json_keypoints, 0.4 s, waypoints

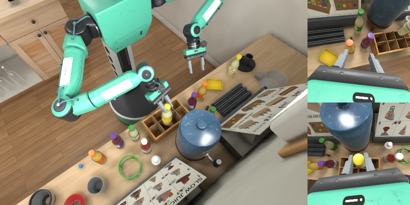R 626 -124 302, 61 10 -78, 16 -99 0, 30. L 529 172 257, 57 -22 -79, -37 -93 0, 60. Camera 910 -379 1055, -41 26 -88, 61 79 -5
{"right": {"points": [552.7, -135.6, 396.0, 622.3, -99.2, 301.8, 630.1, -148.7, 301.9]}, "left": {"points": [460.4, 198.4, 351.9, 514.8, 134.4, 257.3, 544.0, 208.7, 257.5]}}

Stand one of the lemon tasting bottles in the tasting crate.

{"right": {"points": [550.1, -139.7, 339.4, 622.1, -118.6, 245.3, 625.3, -138.3, 245.4]}, "left": {"points": [460.2, 198.1, 352.0, 514.5, 134.2, 257.4, 543.8, 208.5, 257.7]}}
